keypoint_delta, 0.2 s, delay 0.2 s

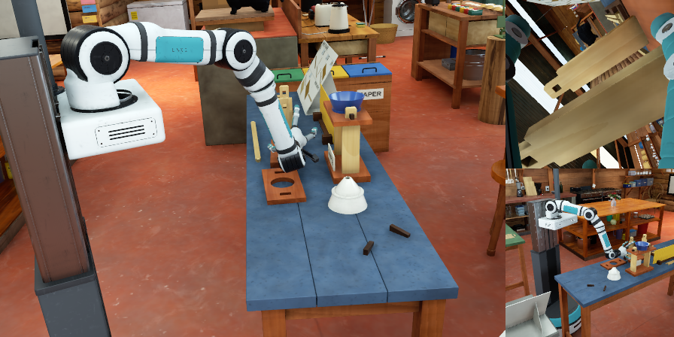R 89 588 1633, 5 0 100, -100 0 5, 158, tips 0 -87 147, 84 -27 146, 52 71 146, -51 71 147, -84 -27 146. Base. Camera 713, -3 40 91, 100 7 0

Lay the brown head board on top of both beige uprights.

R499495479496501501505501501t500502500i497501500m498498500r501499500l503500500
